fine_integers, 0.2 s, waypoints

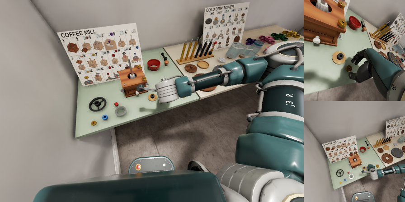R 443 -85 41, 0 0 -100, 97 -26 0, 33, tips 15 23 124, 24 71 126, 6 70 125, -9 40 66, -21 39 59. Base. Camera 123 -8 513, 54 -4 -84, -7 -100 0
44313,-8492,4086,-24888,-19165,-73,3268,1458,2293,12421,2389,7074,12569,589,7048,12519,-949,3993,6583,-2146,3904,5932,0,0,0

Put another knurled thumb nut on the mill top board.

44332,-8448,3820,-24896,-19156,-67,3262,1388,2242,12472,2390,7069,12571,588,7042,12522,-952,4021,6546,-2125,3906,5905,10,-1,1
